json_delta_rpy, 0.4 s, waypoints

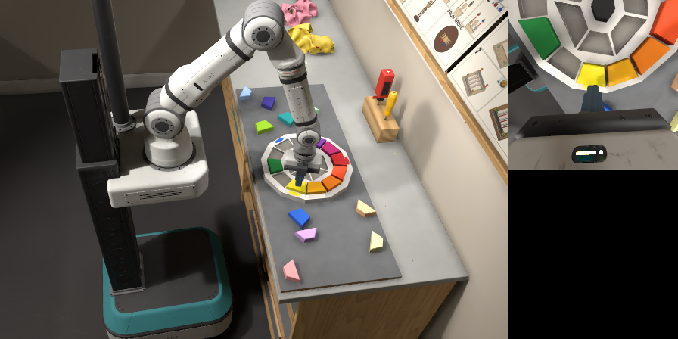R 461 -105 80, 0 -1 -100, 95 -32 0, 0. Base. Camera 26 -1119 1311, 18 65 -74, 98 -20 6

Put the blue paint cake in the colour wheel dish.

{"arm": {"position": {"x": -11.6, "y": -81.4, "z": -6.3}, "rotation": {"roll": 0.1, "pitch": 0.4, "yaw": 37.1}, "grip": 0.46}, "base": {"forward": -0.1, "left": 0.0, "turn_left": 0.0}}
